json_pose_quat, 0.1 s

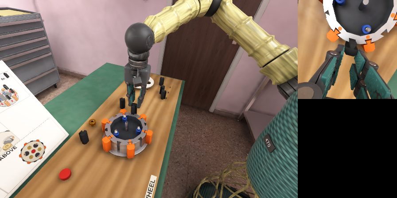R 666 -32 116, -1 0 -100, 100 6 -1, 22. Camera 518 389 463, 18 -78 -60, -95 -30 10
{"arm": {"position": [0.666, -0.032, 0.116], "rotation": [0.003, -0.685, -0.728, 0.002], "gripper": 0.022}}

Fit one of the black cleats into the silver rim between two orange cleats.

{"arm": {"position": [0.666, -0.031, 0.097], "gripper": 0.000}}
